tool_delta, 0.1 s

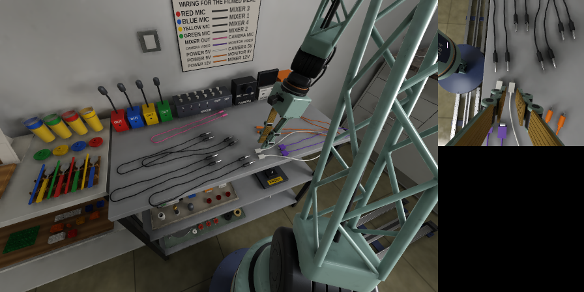R 198 543 527, -23 97 -7, -27 1 96, 24. Base. Head -22 47. Camera 607, 0 74 68, 100 0 0

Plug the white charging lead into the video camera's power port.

R493501520499500498500 B500500500
